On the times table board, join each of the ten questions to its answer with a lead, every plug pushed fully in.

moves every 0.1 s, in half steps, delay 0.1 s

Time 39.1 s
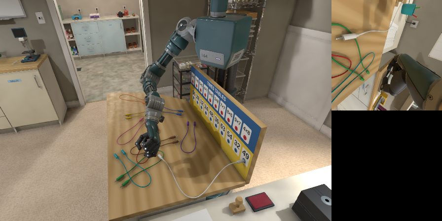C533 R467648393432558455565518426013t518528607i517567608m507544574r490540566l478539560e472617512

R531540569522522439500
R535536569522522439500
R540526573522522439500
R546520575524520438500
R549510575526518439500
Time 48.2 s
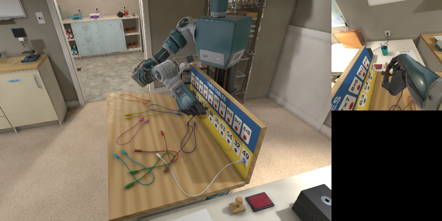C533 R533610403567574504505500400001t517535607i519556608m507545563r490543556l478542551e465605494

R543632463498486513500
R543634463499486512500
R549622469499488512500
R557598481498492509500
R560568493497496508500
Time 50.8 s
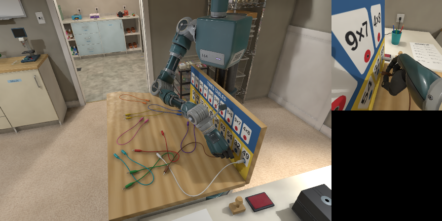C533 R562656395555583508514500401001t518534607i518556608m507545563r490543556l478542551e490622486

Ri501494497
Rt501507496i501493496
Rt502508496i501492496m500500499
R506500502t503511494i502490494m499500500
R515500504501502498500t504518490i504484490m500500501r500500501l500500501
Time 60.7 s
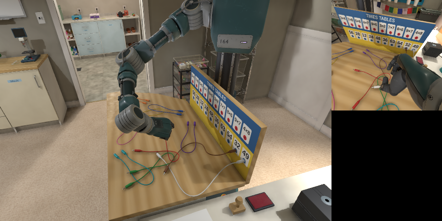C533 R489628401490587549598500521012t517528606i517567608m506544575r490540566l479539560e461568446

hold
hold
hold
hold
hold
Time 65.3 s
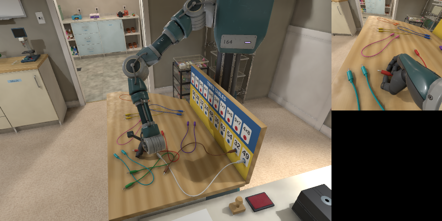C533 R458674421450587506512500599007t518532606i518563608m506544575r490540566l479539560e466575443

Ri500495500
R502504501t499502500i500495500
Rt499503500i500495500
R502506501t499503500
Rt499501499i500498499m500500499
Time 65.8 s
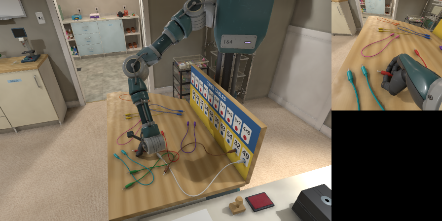C533 R458675421450587506512500599002t518534606i518558608m506544575r490540566l479539560e466575443

R502504501t500505498i501495498m501500497r500500497l500501498
Rt500509496i501492496l500500497
Rm500500497r500500497l501500497
R502504501i501492496m500500497r500500497l501501498
Rm500500497r500500497l501501498
Rm500500497r500500497l500500498
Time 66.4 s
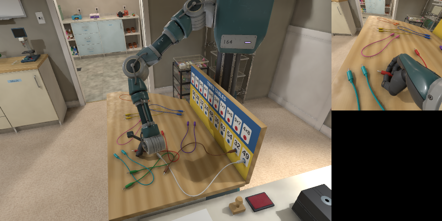C533 R457675421450587506512500599000t518535605i519556607m506544570r490540562l479540556e466575443

Rm500500497r500500497l500500498
hold
Rm500500497r500501497l500501498
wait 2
R502494501m500501498r500501499l500501499
R503480500
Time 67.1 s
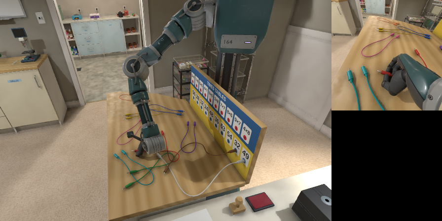C533 R457675421450587506512500599000t518535605i519557607m507544564r490541557l479541552e466575443

R503460500t500507497i501493497r499501499l500501499
R506442499499502502500t501504498i501496498r499501499
R510424500499510502500t501503499i501497499
R520406497500520503500i501496498
R533392493502538504500t500505498i501495498
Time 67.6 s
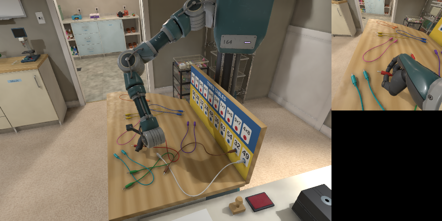C533 R458664421450587507515501599001t518535606i519557607m507545563r490542556l478542551e460569446

R548384486502556504500t500506497i501494497
R555382484504566505500t501507496i501493496r500501500e483454489
R555382484505566504500t501508496e481440485
R555382484505568504500t501509495i501492495e480440493
R557380488505568504500t501509496e480450510
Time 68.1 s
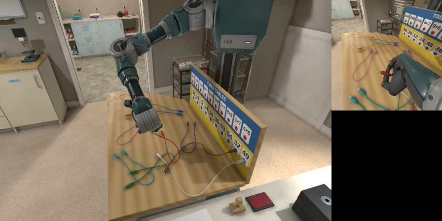C533 R470634418456585530557501582001t518535606i519556607m507545563r490543556l478542551e455557446

R554374496505568504500i502491496e478454526
R549370502506568502500
R544366511506566502500
R540362520506564502500
R534358528506562499500
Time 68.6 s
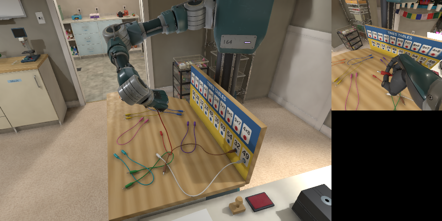C533 R483602418479582553593500537001t518535606i520556608m507545563r490543556l478542551e449544454

R528360536506558499500
R526362542506556499500
R523362545506554499500
R521360546507554498500
R517364541507554498500
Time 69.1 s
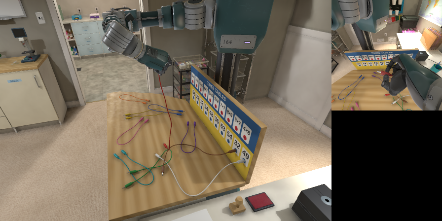C533 R491566427507580559599500487001t518535606i520556608m507545563r490543556l478542551e445532477

R512384527505552496500
R508406513504548498500
R502424504504544498500
R500434503504540498500t501508496i500492495
R496444509502536497500t501505498i500495497
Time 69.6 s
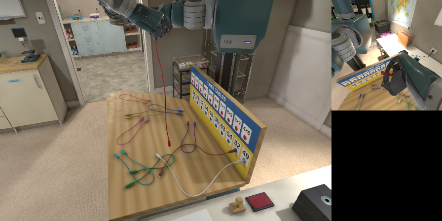C533 R494538433533578553584500446001t518535606i520556608m507545563r490543556l478542551e447527494

R489452517501532498500t501504498i501496497e514500548
R483462525501530498500i501496498e515502546
R479466527501528498500m500500501
R479472527500526500500l500499501
R479478527500524500500
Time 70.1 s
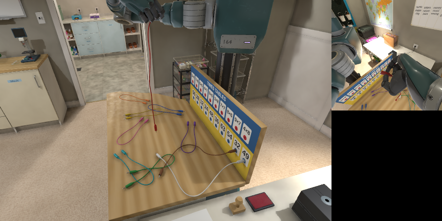C533 R490526437549577542565500424001t519535606i519556608m507545563r490543556l478542551e451526506

R479484527500524500500
R478490529500524500500
R478500529500524500500
R479508527500522500500
R479518527502522501500
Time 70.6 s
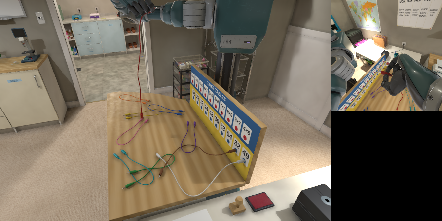C533 R484523444557576530547500412001t519535606i519556608m507545564r490543556l478541552e457527519

R481524525502522501500
R485534524500520500500
R492546517499520502500
R518570496499516502500
R548594474500512503500
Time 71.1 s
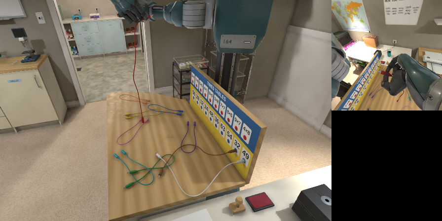C533 R479530450562577519529500404001t519535606i519556608m507545564r490543556l478541552e467528532

R569608455499506504500t500505498i500495497
R577612445t500506497i501494496m500500499l501501499
R578612444499500504500t501507497i502493496
R578612444499500504500t501508496
R576614447t501509496i501492495e462494461
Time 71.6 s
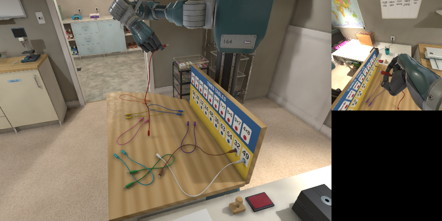C533 R495557439561578516524501403001t518535606i519556608m507545563r490543556l478542551e470528534

R574618448496502505500t501510496i501491495
R570620450498502506500
R569620452
R566624452499500504500
R562624454498502506500
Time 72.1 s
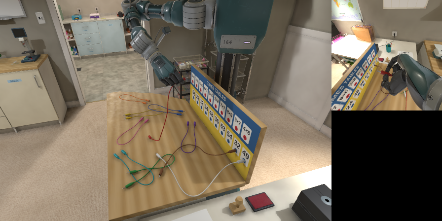C533 R513588427559580515524501403000t519535607i520556608m507545563r490543556l478542551e456526517

R556614460
R550600468498502503500
R545592471498500503500
R543588473498500503500
R543586473
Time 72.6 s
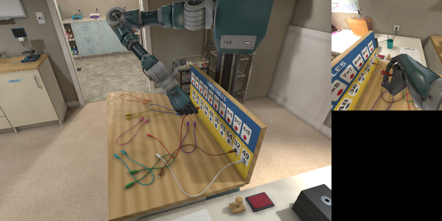C533 R526616417557581514524500403000t519535607i520556608m507545563r490543556l478542551e446536486

R546590472498502503500
R551604469
R559612469499502504500
R567598475
R570574488498500503500
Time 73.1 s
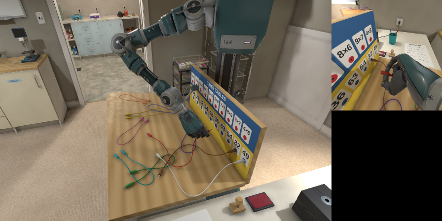C533 R538642410556582514524501403000t519535607i520556608m507545563r490543556l478542551e451561471

R563548500
R552528507
R537512508t501509495
R524506505t501506497i500493496
R513502502t501504498i500495497
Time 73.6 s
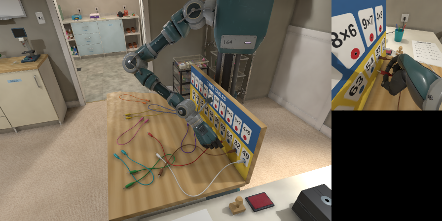C533 R553654409555583514524500403000t519535607i520556608m507545563r490543556l478542551e461579470

Ri500495497
hold
Rm500500501l500499501
hold
hold
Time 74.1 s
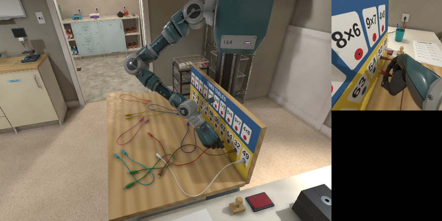C533 R554655409555583514524500403001t519535607i519556608m507545563r490543556l478542551e462581471

R509504502
R513508502
R515508504
R510502503
R512498504
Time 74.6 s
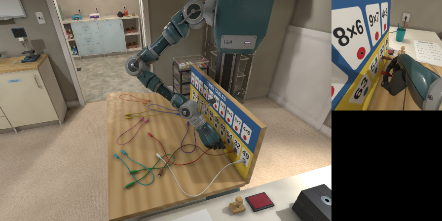C533 R556656410555583514524500403001t519535607i519556608m507545564r490543556l478541552e464582471

R512496504
R512494504
R510492503
R510494503t500505498
Rt500506497i501494496
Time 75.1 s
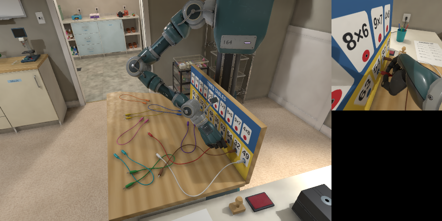C533 R558655410554583514524500403001t519535607i519556608m507545564r490543556l478541552e465583472

Rt501507497i501493496m500500499l501501500
Rt502508496i502492495
R508498503t502511495i502489494
R516498505501506498500t503518490i504484489m500500501r500499501l500499500
R524498508501512496500t503522486i505480485r500499500
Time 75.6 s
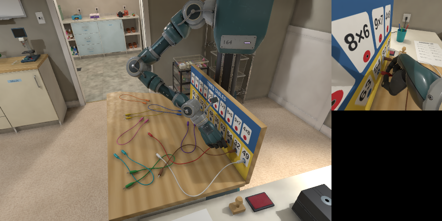C533 R558655410554583513524500403001t518535606i518556608m507545563r490543556l478542551e465584472

R530498510500514493500
R530498510499514494500m500500499r500501499l500501500
R533498510501514496500
R534498511501512496500t505521487
R531498509501508496500
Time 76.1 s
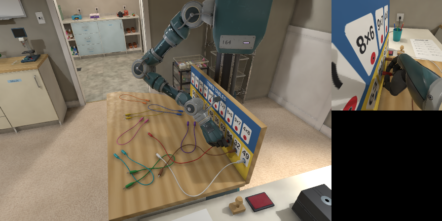C533 R561655411558581507512500401000t515536605i518557608m507545563r490543556l478542551e470589481

hold
R513500502500494500500
R501500498499488502500
R500500497499490502500
hold
